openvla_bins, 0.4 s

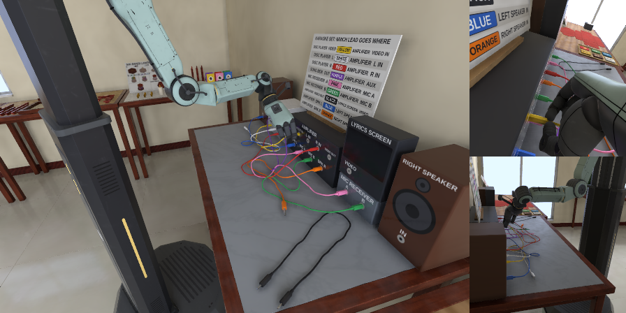R 237 -77 966, 40 78 49, 14 47 -87, 0, tips 20 46 128, 25 65 130, 8 52 77, -13 50 69. Base. Camera 1310, -6 -87 -49

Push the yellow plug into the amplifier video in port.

122 132 127 129 128 128 1 128 128 128 128 128 128 128 129 127 128 128 127 128 128 128
